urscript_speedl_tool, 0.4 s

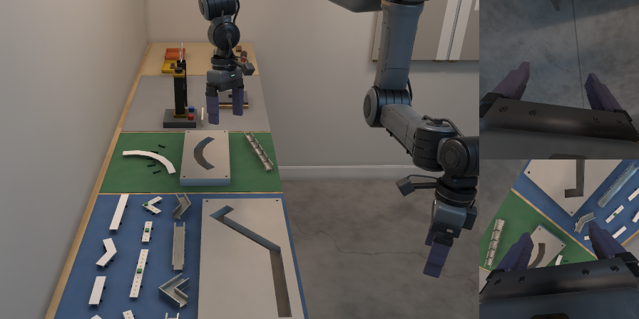R -26 580 1290, 4 99 -17, -59 -11 -80, 94. L 379 644 800, -11 99 -5, 34 9 94, 94. Base. Camera 845, 1 48 87, 100 -2 0

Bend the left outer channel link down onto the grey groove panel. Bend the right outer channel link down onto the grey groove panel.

speedl(in_tool([-0.050, -0.083, 0.007, -0.11, 0.12, 0.46]), a=5) # right
rq_move(0) # right
speedl(in_tool([0.099, -0.029, 0.056, -0.19, -0.25, 1.46]), a=5) # left
rq_move(0) # left
set_base([0.000, 0.000, 0.000])
